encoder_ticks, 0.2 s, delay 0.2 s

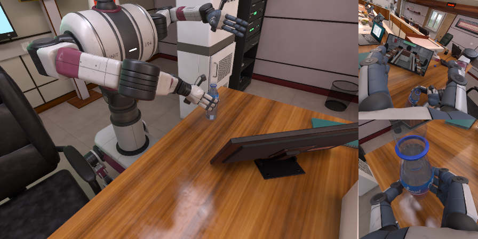R joints 97 -9 61 110 13 55 11, 398 256 108, 44 70 -56, 85 -53 0, 52, tips 0 -36 145, 23 32 147, 0 34 147, -23 31 147. L joints 100 130 96 141 -18 -25 38, 394 362 422, 82 -56 -7, -53 -81 26, 126, tips 0 76 145, 23 -74 147, 0 -74 147, -23 -74 147. Torso joints 187. Camera 804 -448 611, -52 60 -61, 77 64 -4
3151,1943,2738,3298,2194,2670,2175,52,0,-36,145,23,32,147,0,34,147,-23,31,147,3183,3526,3140,3650,1847,1760,2485,126,0,76,145,23,-74,147,0,-74,147,-23,-74,147,187

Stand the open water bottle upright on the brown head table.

3141,1942,2731,3291,2184,2668,2178,37,0,-24,143,23,25,146,0,26,146,-23,25,146,3184,3526,3139,3650,1847,1761,2484,126,0,76,145,23,-74,147,0,-74,147,-23,-74,147,187
